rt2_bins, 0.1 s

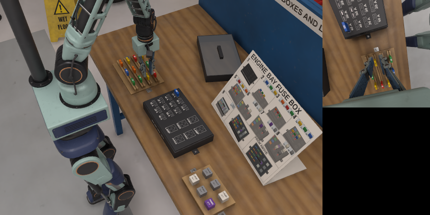R 342 89 112, 1 -1 -100, -100 -1 -1, 22. Base. Camera -72 -873 1156, 28 56 -78, 89 -45 -1

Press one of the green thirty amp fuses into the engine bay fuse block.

0 123 137 124 128 128 128 214 128 128 128
